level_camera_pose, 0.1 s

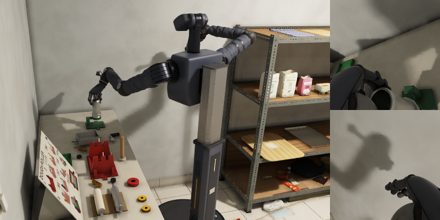R 209 514 2406, 0 100 0, -68 0 73, 96, tips 15 -12 123, 21 106 124, 4 106 125, -13 107 122, -28 104 102. L -440 791 2092, 0 100 0, 71 0 71, 46, tips 15 -12 124, 24 -73 126, 6 -73 126, -10 -40 66, -22 -39 60. Base. Camera 961, 1 37 93, 100 -4 0
R552628852500600500432500573096t500500500i500500500m500500500r500500500l500500500 L390698773500600500571500571046t500500500i500500500m500500500r500500500l500500500 B500500500

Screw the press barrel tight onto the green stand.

R552628851 L390698773500600500590500543028t501478496i499510497m500509496r500500497l501500497
